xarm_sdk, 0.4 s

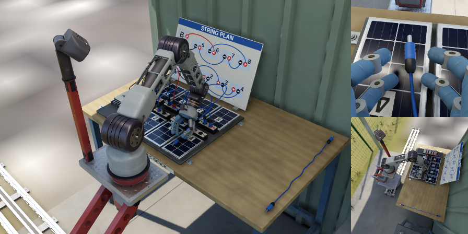R 629 120 62, -72 -12 -69, -16 99 -1, 43, tips 18 -29 147, 18 30 147, -18 23 147, -18 -23 146. Camera -415 -1007 1267, 55 60 -58, 71 -70 -6
arm.set_servo_cartesian([629.1, 120.4, 62.0, -179.2, -46.6, -171.4])
arm.set_gripper_position(292)
arm.move_thumb(18.4, -29.3, 146.8)
arm.move_index(18.4, 30.0, 146.9)
arm.move_middle(-18.4, 22.7, 146.6)
arm.move_ring(-18.4, -23.2, 146.4)

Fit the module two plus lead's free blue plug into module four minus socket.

arm.set_servo_cartesian([609.1, 118.1, 55.0, -179.6, -47.0, -170.6])
arm.set_gripper_position(290)
arm.move_thumb(18.4, -29.2, 146.7)
arm.move_index(18.4, 29.9, 146.6)
arm.move_middle(-18.4, 22.6, 146.7)
arm.move_ring(-18.4, -22.8, 146.6)
